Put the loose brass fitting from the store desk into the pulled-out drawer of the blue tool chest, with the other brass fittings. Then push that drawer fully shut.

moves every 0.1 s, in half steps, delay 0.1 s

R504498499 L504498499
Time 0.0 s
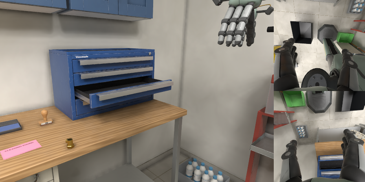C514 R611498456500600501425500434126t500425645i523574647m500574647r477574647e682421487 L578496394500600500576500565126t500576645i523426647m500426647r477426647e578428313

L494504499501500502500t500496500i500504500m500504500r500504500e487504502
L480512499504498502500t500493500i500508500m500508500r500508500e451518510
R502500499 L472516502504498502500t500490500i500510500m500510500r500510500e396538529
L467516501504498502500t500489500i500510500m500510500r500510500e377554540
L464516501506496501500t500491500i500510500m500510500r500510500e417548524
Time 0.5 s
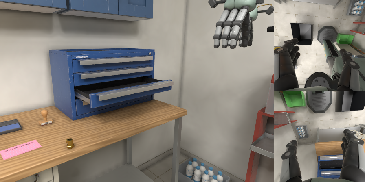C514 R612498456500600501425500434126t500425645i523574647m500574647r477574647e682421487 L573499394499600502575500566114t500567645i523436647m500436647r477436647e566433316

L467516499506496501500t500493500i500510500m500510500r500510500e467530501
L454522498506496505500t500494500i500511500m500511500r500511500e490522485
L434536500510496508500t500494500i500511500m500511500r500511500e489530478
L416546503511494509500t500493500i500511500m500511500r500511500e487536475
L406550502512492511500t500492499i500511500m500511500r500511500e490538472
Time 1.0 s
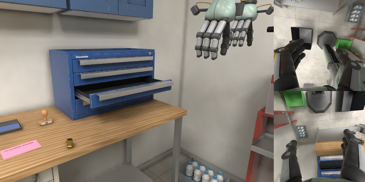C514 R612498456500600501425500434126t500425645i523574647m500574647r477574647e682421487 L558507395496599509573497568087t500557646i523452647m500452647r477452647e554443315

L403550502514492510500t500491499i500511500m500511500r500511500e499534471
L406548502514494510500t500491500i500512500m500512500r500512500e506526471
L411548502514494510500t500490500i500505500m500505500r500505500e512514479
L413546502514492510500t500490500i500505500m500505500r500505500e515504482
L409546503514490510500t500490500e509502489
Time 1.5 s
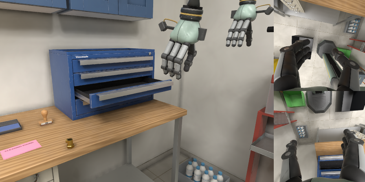C514 R611498456500600501425500434126t500425645i523574647m500574647r477574647e682421487 L532521395489597520569493572061t500545645i523466647m500466647r477466647e554452308

L409546506515492511500t500490500e493522493
L408550508515492511500t500498499i500503499m500503499r500503499
L408550511517490510500t500499500i500501500m500501500r500501500
L409550513515490511500t500497500
L410550514514488512500t500497500i500501500m500501500r500501500
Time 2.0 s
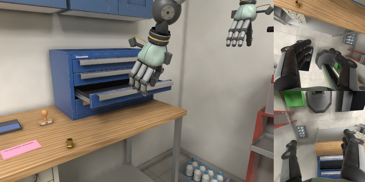C514 R611498456500600501425500434126t500425645i523574647m500574647r477574647e682421487 L507535398480593532564488576050t500537645i523469647m500469647r477469647e551459306

L421546516509486509500t500499500i500500499m500500499r500500499
L435538519502484506500t500498500i500500499m500500499r500500499
L441534517498482504500t500498500i500499500m500499500r500499500
L444534517497480502500e467492547
L447532518497480502500e475456562
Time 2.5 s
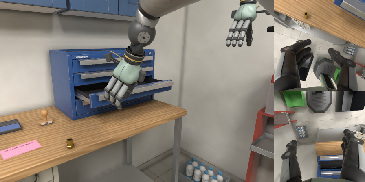C514 R611498456500600501425500434126t500425645i523574647m500574647r477574647e682421487 L487547402471591531554489584047t500534645i523469646m500469646r477469646e540470312

L448530520498482504500e479442571
L440536525496480505500e476444590
L429544531495474503500e465466610
L423550537495472503500
L421554541495472503500
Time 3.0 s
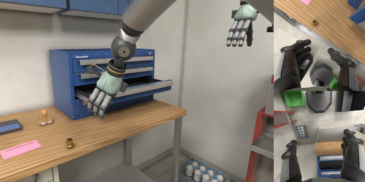C514 R611498456500600501425500434126t500425645i523574647m500574647r477574647e682421487 L469558407464591519535494594047t500533645i523468646m500468646r477468646e533458334

L427550539496472505500
L438542537498474504500
L450532530498478504500
L461524525498484504500
L472518520497488502500
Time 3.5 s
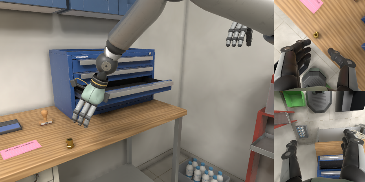C514 R611498456500600501425500434126t500425645i523574647m500574647r477574647e682421487 L451571416459591506512499599047t500533645i523468646m500468646r477468646e525463363

L480512514498492501500
L490506507501494502500
L498500501501498502500
hold
hold
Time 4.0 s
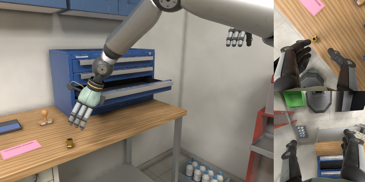C514 R611498456500600501425500434126t500425645i523574647m500574647r477574647e682421487 L447574418458591503506500600047t500533645i523468646m500468646r477468646e524468371

hold
hold
hold
L504494499
hold
hold
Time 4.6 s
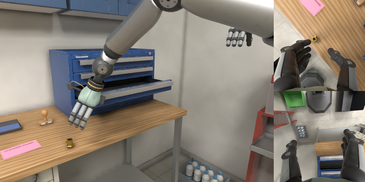C514 R611498456500600501425500434126t500425645i523574647m500574647r477574647e682421487 L447574418458591503507500600047t500533645i523468646m500468646r477468646e524467371

L504496499
hold
L506494498
L516488488503504505500
L526480477507508510500
L536472465511512512500
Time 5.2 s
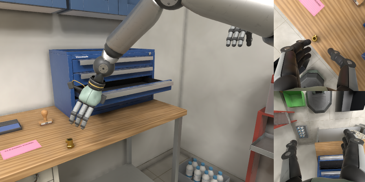C514 R611498456500600501425500434126t500425645i523574647m500574647r477574647e682421487 L448573417457590504508499600047t500533645i523468646m500468646r477468646e524466368

L544466459514516512500
L549466451516518516500e520506361
L545470453518520519500e527530351
L535480463517518517500
L525488470515516514500e529544402
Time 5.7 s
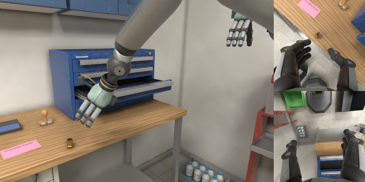C514 R611498456500600501425500434126t500425645i523574647m500574647r477574647e682421487 L459565407447582523524488596047t500533645i523468646m500468646r477468646e529465335

L519496475515514511500e530540420
L512508479522510504500e528534436
L499524481528506495500e517536459
L474548491532504490500
L455564505529500489500
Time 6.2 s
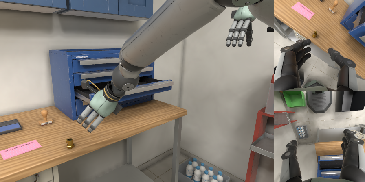C514 R611498456500600500425500434126t500425645i523574647m500574647r477574647e682421487 L463566402446572544535472589047t500533645i523468646m500468646r477468646e537475315

L450558513524498488500
L456538511514494488500e506646498
L472518512493488490500e498626526
L485504518476486490500
L491494519469486490500
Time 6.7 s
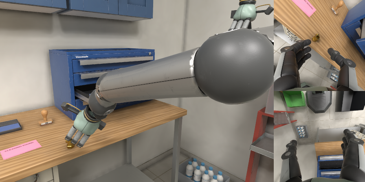C514 R611498456500600501425501434126t500425645i523574647m500574647r477574647e682421487 L451579405452570552527455585047t500533645i523468646m500468646r477468646e536508314

L493492517466486490500
L490490517464486491500
L492488516467488491500
L495484513470488492500
L498484511473488492500
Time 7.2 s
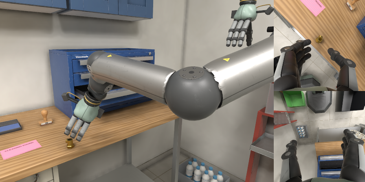C514 R611498456500600501425500434126t500425645i523574647m500574647r477574647e682421487 L448578410454586524515480597047t500533645i523468646m500468646r477468646e529521336

L499486508477490494500
L499486506482492495500
L500490503489494498500e489480540
L501492502492496499500e493484525
Le496490515
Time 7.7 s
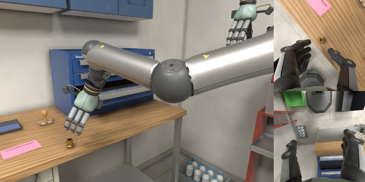C514 R611498456500600501425500434126t500425645i523574647m500574647r477574647e682421487 L447575413458590505507498600047t500533645i523468646m500468646r477468646e524518353

hold
hold
hold
L497510502
L492522506
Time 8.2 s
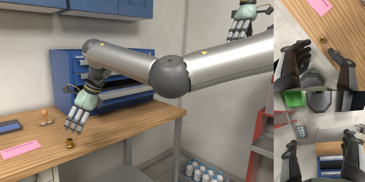C514 R611498456500600501425500434126t500425645i523574647m500574647r477574647e682421487 L446575413458591503506500600047t500533645i523468646m500468646r477468646e523517355

L484536509
L481542511
L480544509
L482540505500500503500
L486532505
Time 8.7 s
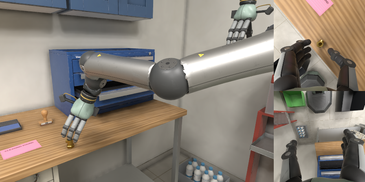C514 R611498456500600501425500434126t500425645i523574647m500574647r477574647e682421487 L441585415459591502506500600047t500533645i523468646m500468646r477468646e523519360

L490526500
L494518499
L497512500
L500504500
hold
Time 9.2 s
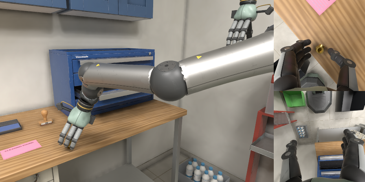C514 R611498456500600501425500434126t500425645i523574647m500574647r477574647e682421487 L438592416458591502506500600047t500533645i523468646m500468646r477468646e524521363

hold
L504496502t500498500i500501500m500501500r500501500
L503496505t500494500i500505500m500505500r500505500
Lt500491500i500508500m500508500r500508500
Lt500489500i500511500m500511500r500511500
Lt500488500i500511500m500511500r500511500
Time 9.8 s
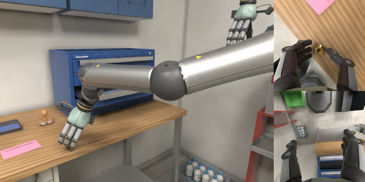C514 R611498456500600501425500434126t500425645i523574647m500574647r477574647e682421487 L438592416458591502506500600038t500529645i523473646m500473646r477473646e524521363

Lt500492500
Lt500495499i500502500m500502500r500502500
Lt500498500i500501500m500501500r500501500
Lt500499500i500503500r500503500
Lt500497499i500501500m500502500r500501500
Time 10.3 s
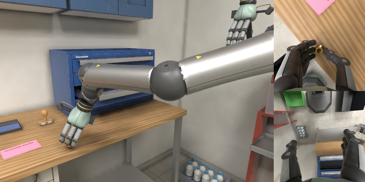C514 R611498456500600501425500434126t500425645i523574647m500574647r477574647e682421487 L438592416458591502506500600019t500519645i523482646m500481647r477482646e524521363

Lt500492497i500503499m500504499r500503499
Lt500487495i500505498m500507498r500505498
L504496499
L504486499i500504499m500510497r500504499
L504474499m500512496
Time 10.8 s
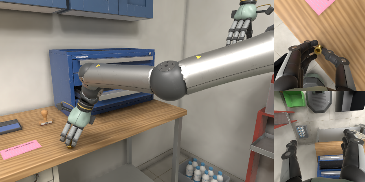C514 R611498456500600501425500434126t500425645i523574647m500574647r477574647e682421487 L438592416458591502506500600016t500514644i523488645m500480647r477488645e524521363

L504456499t500492497i500502500m500513496r500502500
L504440499
L504422499500502500500
L504408499502506499500
L504398499502508499500
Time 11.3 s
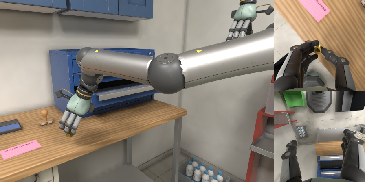C514 R611498456500600501425500434126t500425645i523574647m500574647r477574647e682421487 L438577416458590503507500600016t500514644i523490645m500480647r477490645e523516362

L503398500500510500500
L504412502499510498500
L504424502500510500500m500514496e491442509
L504432502500508500500e491424494
L508428504500508500500e494418499
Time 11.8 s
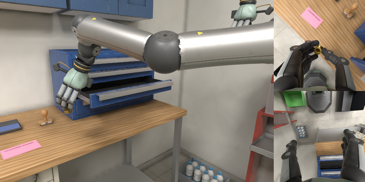C514 R611498456500600501425500434126t500425645i523574647m500574647r477574647e682421487 L438554417458590507517500599016t500514644i523490645m500480647r477490645e520504362

L514420512500510500500e501416504
L522422524500512500500e502420510
L533430543500516500500e505432518
L543446565500520500500e507446527
L552470581500520500500e507458531
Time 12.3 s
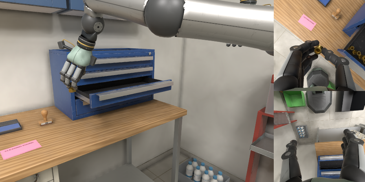C514 R611498456500600501425500434126t500425645i523574647m500574647r477574647e682421487 L443535424459590512528500596016t500514644i523490645m500480647r477490645e520483362

L558490589500520500500e506466537
L558504589500518500500t500492498i500501500m500515495r500501500e507472541
L557508587500518500500e509472545
L558510586500518500500e508482550
L558508586500516500500m500513496e510494552
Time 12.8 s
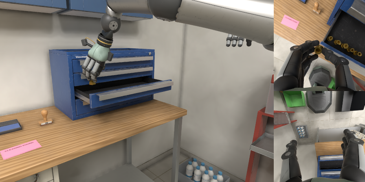C514 R611498456500600501425500434126t500425645i523574647m500574647r477574647e682421487 L457535448462591518544500590016t500514645i523491645m500481647r477491645e522473371

L557510585500516500500t500493498m500512496e509502555
L557510587502516499500t500495498i500499500m500511496r500499500e511504561
L555510586502516499500t500496499i500498501m500510497r500498501
L558510586501516502500t500497499i500497501m500509497r500497501
L558510586501516502500
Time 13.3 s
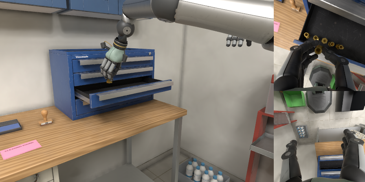C514 R611498456500600501425500434126t500425645i523574647m500574647r477574647e682421487 L471538471466591524557500582016t500515645i523490645m500481647r477490645e525472385

L555510586500516500500t500497499m500508498
L554508584500516500500
L556510583501516502500m500509497
L555508581501514502500
L548506571500512500500
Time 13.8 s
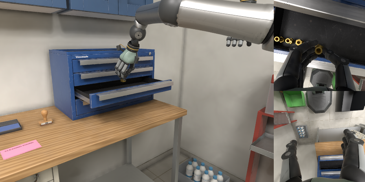C514 R611498456500600501425500434126t500425645i523574647m500574647r477574647e682421487 L486542495469591529568500573017t500516646i523488646m500482647r477488646e531474402

L541506562500512500500
L535506549501510502500t500495498
L528502536501508502500
L519500523
L510500510t500494498
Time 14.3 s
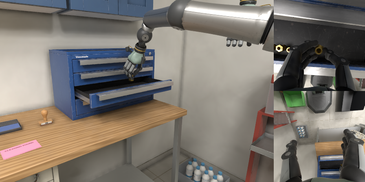C514 R611498456500600501425500434126t500425645i523574647m500574647r477574647e682421487 L495544510472591532575500566017t500516645i523488646m500482647r477488646e540476416

Lm500509497
hold
hold
hold
hold
L504498495
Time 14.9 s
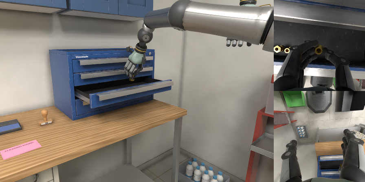C514 R611498456500600501425500434126t500425645i523574647m500574647r477574647e682421487 L495544511472591532575500566017t500516645i523488646m500482647r477488646e541476418

hold
hold
hold
L502510499
L500524500
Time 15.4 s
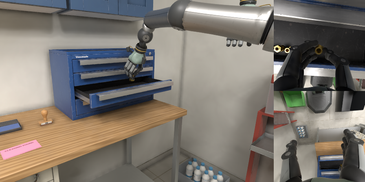C514 R611498456500600501425500434126t500425645i523574647m500574647r477574647e682421487 L495544510472591532575500566017t500516645i523488646m500482647r477488646e541476417

L498540501
L498546501
L498546501
L498540501
L500530500
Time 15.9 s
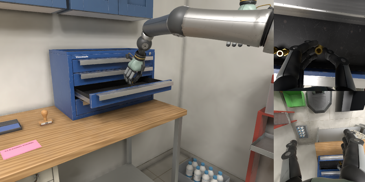C514 R611498456500600501425500434126t500425645i523574647m500574647r477574647e682421487 L494555511472591532575500566016t500516645i523488646m500482647r477488646e540482419

L502522499
L502514499
L502510499
hold
L503500498
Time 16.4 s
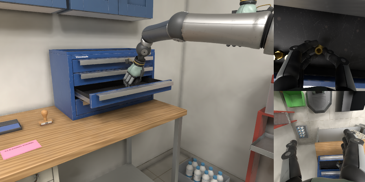C514 R611498456500600501425500434126t500425645i523574647m500574647r477574647e682421487 L493561512472591532575500566016t500516645i523488646m500482647r477488646e541485420

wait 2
Lt500497499m500505499
Lt500499500m500501500
Lt500501500m500499500
Lt500501500i500499500r500499500
Lt500501500i500498500m500499500r500498500
Lt500502500i500497500m500499500r500497500
Lt500506499i500494500m500495499r500494500
Lt500509499i500491500m500493499r500491500
Lt500510500i500488501m500490500r500488501
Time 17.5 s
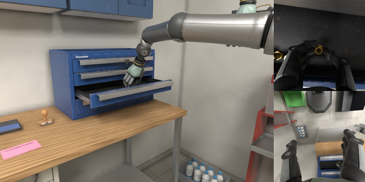C514 R611498456500600501425500434126t500425645i523574647m500574647r477574647e682421487 L493561512472591532575500566023t500519646i523485646m500479647r477485646e541486420

Lt500509500i500489501m500492500r500489501
Li500492501r500492501
Lm500499500
Lm500501500
hold
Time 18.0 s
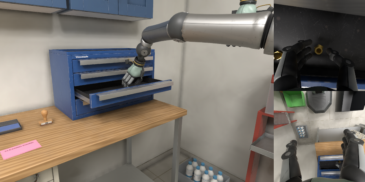C514 R611498456500600501425500434126t500425645i523574647m500574647r477574647e682421487 L493561512472591532575500566043t500531645i523471647m500469647r477471647e541486420

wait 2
L505480494
L509458491
L512436486499500498500
L521426481
L540428467499502496500
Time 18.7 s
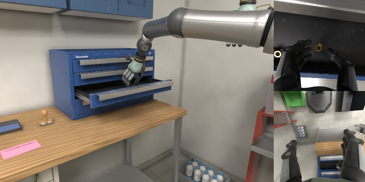C514 R611498456500600501425500434126t500425645i523574647m500574647r477574647e682421487 L494553511472591532575500566043t500531645i523471647m500470647r477471647e540481418

L560440450500502493500
L574464438500502493500e464468432
L584490431499502491500e470472436
L587506429497500492500e477472436
L588514431498500490500e480484448
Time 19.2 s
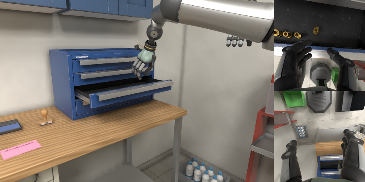C514 R611498456500600501425500434126t500425645i523574647m500574647r477574647e682421487 L510541498477592532576496565043t500531645i523471647m500470647r477471647e531471401

L576534444498502490500e481506459
L556554461497502492500
L529564479498500494500
L509560496498500494500
L500548503
